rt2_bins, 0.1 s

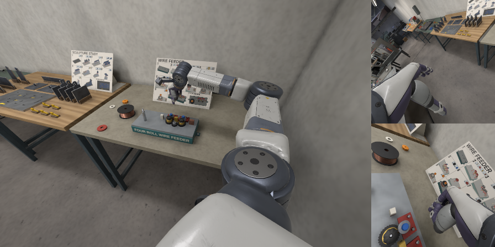R 537 -569 114, 0 0 -100, 84 -54 0, 0, tips 21 44 80, 18 48 125, 6 44 74, -10 40 67, -22 39 59. L 515 366 574, 0 0 -100, -100 0 0, 96, tips 15 12 123, 21 -106 124, 4 -106 125, -13 -107 122, -28 -104 102. Base. Head -55 40. Camera 99 -69 505, 45 -63 -64, -81 -58 0

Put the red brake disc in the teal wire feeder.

0 128 128 127 128 128 128 255 128 128 128 128 128 128 128 128 128 128 128 128 128 128 128 128 128 128 128 128 128 0 128 128 128 128 128 128 128 128 128 128 128 128 128 128 128 128 128 128 128 128
